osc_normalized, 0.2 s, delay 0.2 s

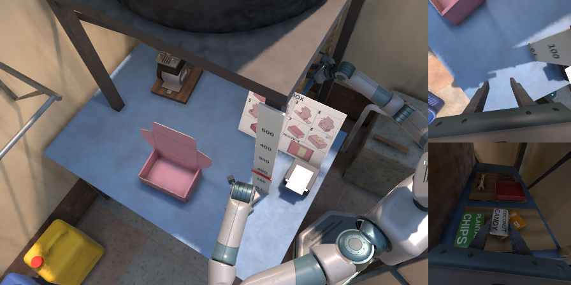R 832 -302 54, 77 18 -62, 23 -97 0, 49. L 419 399 138, 0 0 -100, 0 -100 0, 60. Base. Camera 126 636 1548, 39 -21 -89, -59 -80 -7

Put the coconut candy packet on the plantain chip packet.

[-0.050, 0.090, -0.029, -0.005, -0.002, 0.043, 0.31, 0.000, 0.000, 0.000, 0.000, 0.000, 0.000, 0.06, 0.000, 0.000, 0.000]
